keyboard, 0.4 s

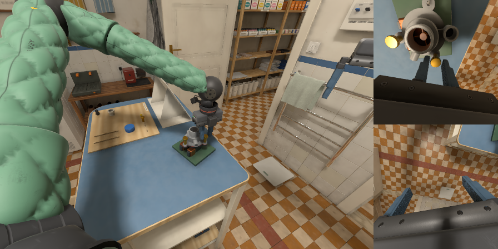R 404 157 312, 0 100 0, -77 0 64, 110. L 80 409 486, 0 100 0, 92 0 39, 27. Base. Head 26 36. Camera 1371, 0 59 81, 100 0 0

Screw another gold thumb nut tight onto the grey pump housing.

L> w1 q48
